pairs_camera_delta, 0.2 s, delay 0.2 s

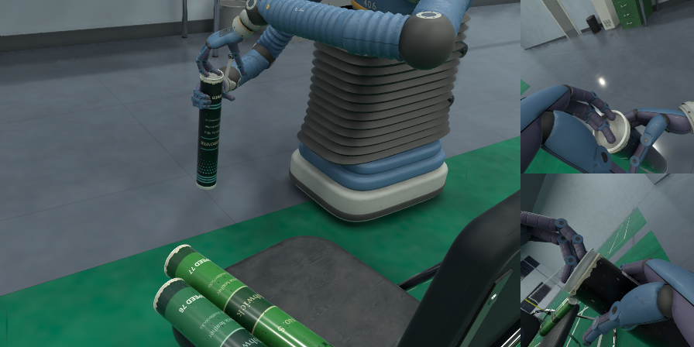R -120 -227 1529, 38 43 -82, -92 17 -34, 57, tips 9 8 145, 22 83 141, 6 77 141, -9 82 137. L -117 -303 1510, -10 71 70, 99 6 8, 74, tips 13 27 139, 23 -79 142, 6 -46 139, -10 -80 137. Camera 1080, 7 -86 -50

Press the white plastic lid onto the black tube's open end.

R: position x=+0 y=+0 z=+0 grip=-16 thumb thumb_x=+3 thumb_y=+25 thumb_z=+1 index index_x=-2 index_y=-20 index_z=-2 middle middle_x=+0 middle_y=-3 middle_z=-1 ring ring_x=+0 ring_y=-5 ring_z=+0 | L: position x=+0 y=+3 z=+3 rotation rx=-0.5 ry=-0.3 rz=+0.4 grip=+1 thumb thumb_x=+0 thumb_y=+0 thumb_z=+0 index index_x=+0 index_y=+0 index_z=+0 middle middle_x=+0 middle_y=+0 middle_z=+0 ring ring_x=+0 ring_y=+0 ring_z=+0
